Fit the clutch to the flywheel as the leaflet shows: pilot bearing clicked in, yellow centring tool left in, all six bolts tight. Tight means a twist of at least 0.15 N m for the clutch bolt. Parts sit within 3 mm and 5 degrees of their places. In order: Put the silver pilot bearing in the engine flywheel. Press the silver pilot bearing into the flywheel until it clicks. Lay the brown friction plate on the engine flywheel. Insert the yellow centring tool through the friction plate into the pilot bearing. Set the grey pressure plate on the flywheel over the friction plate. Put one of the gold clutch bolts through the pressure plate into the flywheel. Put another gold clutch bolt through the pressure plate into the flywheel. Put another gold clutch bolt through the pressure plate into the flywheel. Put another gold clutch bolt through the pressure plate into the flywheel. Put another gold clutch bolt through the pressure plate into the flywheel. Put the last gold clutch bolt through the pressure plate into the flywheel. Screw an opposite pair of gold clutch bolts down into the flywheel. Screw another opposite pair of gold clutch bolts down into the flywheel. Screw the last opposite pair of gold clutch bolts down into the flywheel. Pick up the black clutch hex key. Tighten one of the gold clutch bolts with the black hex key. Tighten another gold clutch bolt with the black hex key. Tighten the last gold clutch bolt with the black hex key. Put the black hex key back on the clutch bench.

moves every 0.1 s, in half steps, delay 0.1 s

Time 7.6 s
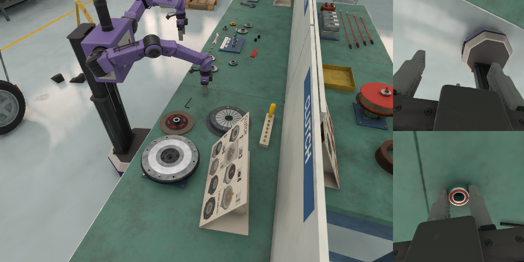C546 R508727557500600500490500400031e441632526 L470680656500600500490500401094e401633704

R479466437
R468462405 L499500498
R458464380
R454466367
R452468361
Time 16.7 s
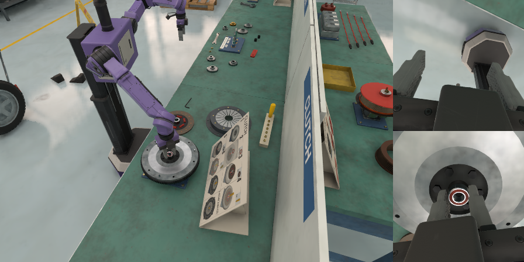C546 R463710414500600500413500451030e406613459 L470680656500600500490500401094e401633704

R501512502
R501506502
hold
hold
hold
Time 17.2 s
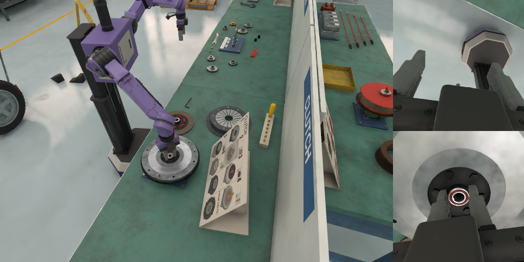C546 R464713415500600500413500451030e407614459 L470680656500600500490500401094e401633704

hold
R500498500500500500510
R500498500500500500507
R500500500
hold
hold
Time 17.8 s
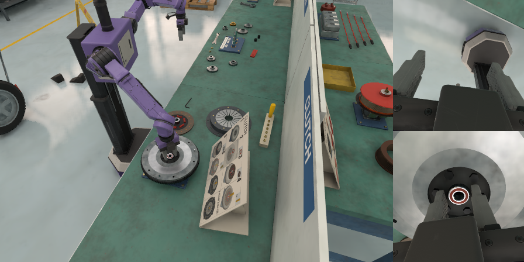C546 R464713415500600500413500451037e407614459 L470680656500600500490500401094e401633704

R500496500
R498492501
R500482500
R500476500
R500474500
R498478501
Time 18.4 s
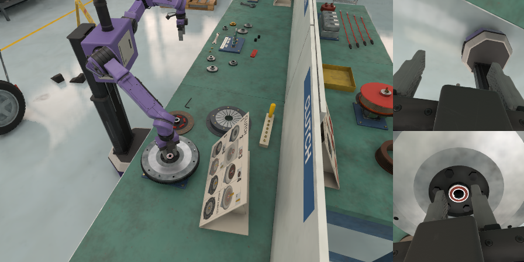C546 R464710414500600500413500451037e406613459 L470680656500600500490500401094e401633704

hold
R500494500
hold
hold
R500500500500500500475
hold
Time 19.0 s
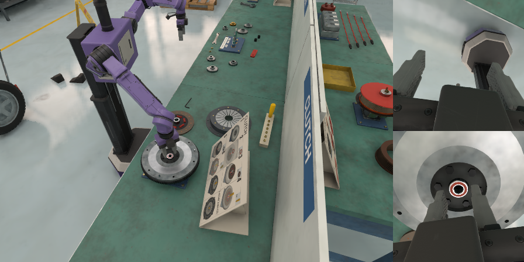C546 R464708415500600500413500451037e406612460 L470680656500600500490500401094e401633704

hold
hold
R500504500
R500512500
R500522500502502499500
